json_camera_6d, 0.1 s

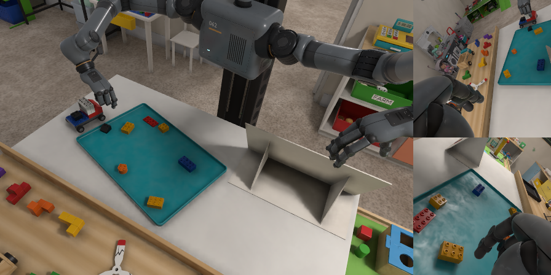R -380 -132 1083, -6 70 71, 74 51 -44, 22, tips 16 20 124, 26 73 125, 6 44 75, -13 40 67. L 334 31 623, -8 68 73, 100 3 8, 96, tips 17 13 122, 29 -106 123, 6 -107 125, -18 -107 121. Base. Camera 1607, 8 -68 -72
{"right": {"position": [-0.380, -0.132, 1.083], "rotation": [0.665, -0.502, 0.553, 0.744, 0.506, -0.436], "gripper": 0.022, "thumb": [0.016, 0.020, 0.124], "index": [0.026, 0.073, 0.125], "middle": [0.006, 0.044, 0.075], "ring": [-0.013, 0.040, 0.067]}, "left": {"position": [0.334, 0.031, 0.623], "rotation": [-0.037, -0.732, 0.680, 0.996, 0.026, 0.083], "gripper": 0.096, "thumb": [0.017, 0.013, 0.122], "index": [0.029, -0.106, 0.123], "middle": [0.006, -0.107, 0.125], "ring": [-0.018, -0.107, 0.121]}, "base": [0.000, 0.000, 0.000]}

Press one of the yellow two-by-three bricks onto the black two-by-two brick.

{"right": {"position": [-0.340, -0.105, 1.097], "rotation": [0.598, -0.546, 0.587, 0.799, 0.460, -0.386], "gripper": 0.023, "thumb": [0.016, 0.020, 0.123], "index": [0.026, 0.073, 0.125], "middle": [0.006, 0.044, 0.076], "ring": [-0.013, 0.040, 0.067]}, "left": {"position": [0.334, 0.031, 0.623], "rotation": [-0.038, -0.732, 0.680, 0.996, 0.026, 0.083], "gripper": 0.096, "thumb": [0.017, 0.013, 0.122], "index": [0.029, -0.106, 0.123], "middle": [0.006, -0.107, 0.125], "ring": [-0.018, -0.107, 0.121]}, "base": [0.000, 0.000, 0.000]}
